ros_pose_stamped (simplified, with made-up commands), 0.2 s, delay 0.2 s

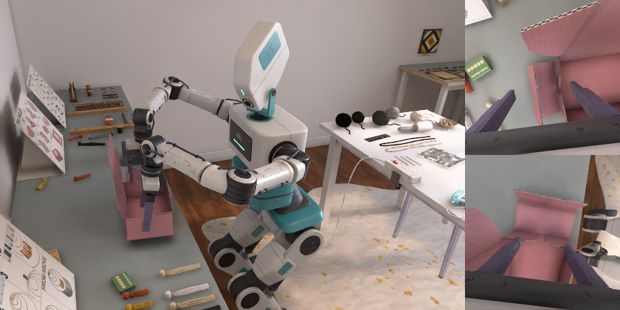R 482 -141 88, 1 2 -100, -99 11 -1, 95. L 540 137 111, 16 -5 -99, -15 -99 3, 120. Base. Camera 717 1238 907, -36 -81 -46, -92 38 4
right_pose: {position: {x: 0.4818, y: -0.1407, z: 0.0885}, orientation: {x: -0.667, y: 0.745, z: 0.003, w: 0.008}}
right_gripper: {position: 0.0949}
left_pose: {position: {x: 0.5397, y: 0.1365, z: 0.1109}, orientation: {x: 0.994, y: -0.072, z: 0.080, w: 0.019}}
left_gripper: {position: 0.1201}
base: {forward: 0.0000, left: 0.0000, turn_left: 0.000}

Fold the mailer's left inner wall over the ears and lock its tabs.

right_pose: {position: {x: 0.4828, y: -0.1427, z: 0.0753}, orientation: {x: -0.666, y: 0.746, z: 0.010, w: -0.004}}
right_gripper: {position: 0.0955}
left_pose: {position: {x: 0.5713, y: 0.1345, z: 0.0765}, orientation: {x: 0.950, y: -0.035, z: 0.103, w: 0.292}}
